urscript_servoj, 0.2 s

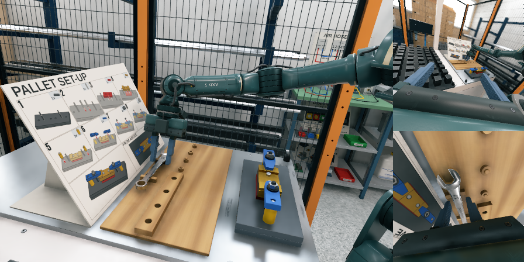R joints 49 59 -43 56 -96 78 118, 523 -518 33, 22 23 -95, -75 67 -1, 35. L joints 18 35 22 103 -66 89 -47, 439 278 287, 31 -95 -7, -95 -31 3, 110. Torso joints 476. Base. Camera 751 78 376, -46 -81 -37, -88 46 8
servoj([0.8626, 1.0367, -0.7575, 0.9714, -1.6689, 1.3566, 2.0619]) # right
rq_move(173) # right
servoj([0.3100, 0.6031, 0.3873, 1.8027, -1.1471, 1.5508, -0.8268]) # left
rq_move(0) # left
set_torso([0.476])
set_base([0.000, 0.000, 0.0000])

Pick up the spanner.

servoj([0.8570, 1.0342, -0.7582, 0.9686, -1.6685, 1.3488, 2.0590]) # right
